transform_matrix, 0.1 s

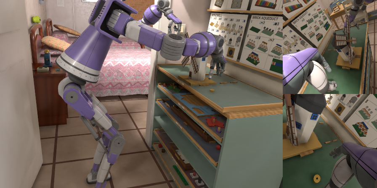R 604 -270 909, 0 0 -100, 86 50 0, 96, tips 15 -12 123, 24 106 124, 7 106 125, -10 41 66. L 530 157 1084, 0 0 -100, -71 71 0, 16, tips 15 -25 124, 15 -69 126, 6 -43 74, -10 -40 66. Base. Camera -168 -1327 1235, 29 89 -35, 96 -29 5
right matrix: -0.502 0.865 -0.002 0.604 0.865 0.502 0.001 -0.270 0.002 -0.001 -1.000 0.909; gripper: 0.096; thumb: 0.015 -0.012 0.123; index: 0.024 0.106 0.124; middle: 0.007 0.106 0.125; ring: -0.010 0.041 0.066
left matrix: -0.708 -0.706 -0.001 0.530 -0.706 0.708 -0.001 0.157 0.001 0.000 -1.000 1.084; gripper: 0.016; thumb: 0.015 -0.025 0.124; index: 0.015 -0.069 0.126; middle: 0.006 -0.043 0.074; ring: -0.010 -0.040 0.066
base: 0.000 0.000 0.000

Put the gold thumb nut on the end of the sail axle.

right matrix: -0.502 0.865 -0.002 0.604 0.865 0.502 0.001 -0.270 0.002 -0.002 -1.000 0.902; gripper: 0.085; thumb: 0.015 0.003 0.125; index: 0.024 0.097 0.125; middle: 0.007 0.097 0.125
left thumb: 0.015 -0.026 0.124; middle: 0.006 -0.044 0.074
